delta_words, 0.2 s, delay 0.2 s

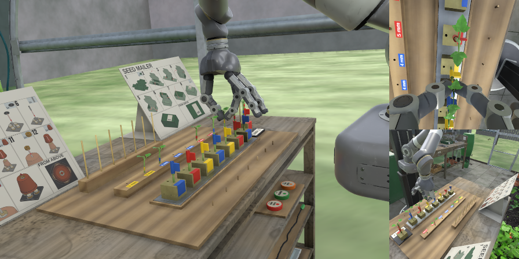R 65 237 1027, 3 99 -10, 90 -7 -43, 0, tips 0 -14 176, 30 105 171, 0 9 178, -30 106 171. Camera 381, -2 26 96, 100 8 0

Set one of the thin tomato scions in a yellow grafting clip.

R right 1 down 7 away 1t500504498i500500500m500494498r500501500
